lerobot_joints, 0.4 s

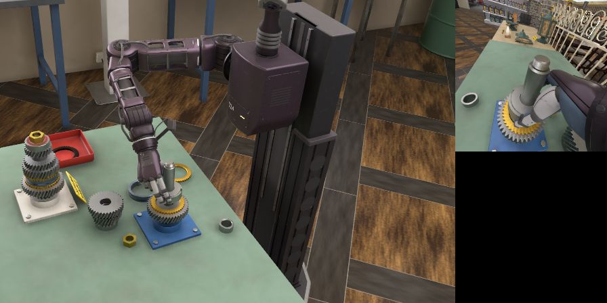R joints 88 24 -100 107 92 -35 28, 394 121 126, -37 25 -90, 50 87 4, 63, tips 13 -1 105, 20 75 106, 5 75 106, -8 36 47, -18 35 43. Torso joints 589. Base. Camera 847 1045 992, -46 -68 -58, -86 50 10
{"j1.pos": 87.6, "j2.pos": 24.4, "j3.pos": -99.8, "j4.pos": 107.4, "j5.pos": 92.0, "j6.pos": -34.7, "j7.pos": 27.9, "grip.pos": 78, "thumb_x.pos": 12.7, "thumb_y.pos": -0.6, "thumb_z.pos": 105.3, "index_x.pos": 20.3, "index_y.pos": 75.0, "index_z.pos": 105.8, "middle_x.pos": 5.0, "middle_y.pos": 74.6, "middle_z.pos": 106.2, "ring_x.pos": -8.1, "ring_y.pos": 36.4, "ring_z.pos": 46.7, "little_x.pos": -18.4, "little_y.pos": 35.4, "little_z.pos": 42.9, "t1.pos": 588.8, "forward.pos": 0.0, "left.pos": 0.0, "turn_left.pos": 0.0}

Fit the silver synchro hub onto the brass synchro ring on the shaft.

{"j1.pos": 85.1, "j2.pos": 24.1, "j3.pos": -100.9, "j4.pos": 106.4, "j5.pos": 89.6, "j6.pos": -33.3, "j7.pos": 27.3, "grip.pos": 59, "thumb_x.pos": 16.6, "thumb_y.pos": 42.1, "thumb_z.pos": 99.5, "index_x.pos": 18.2, "index_y.pos": 51.7, "index_z.pos": 102.8, "middle_x.pos": 5.1, "middle_y.pos": 53.2, "middle_z.pos": 102.2, "ring_x.pos": -8.2, "ring_y.pos": 36.5, "ring_z.pos": 46.4, "little_x.pos": -18.2, "little_y.pos": 35.5, "little_z.pos": 43.0, "t1.pos": 589.0, "forward.pos": 0.2, "left.pos": -0.1, "turn_left.pos": 0.0}
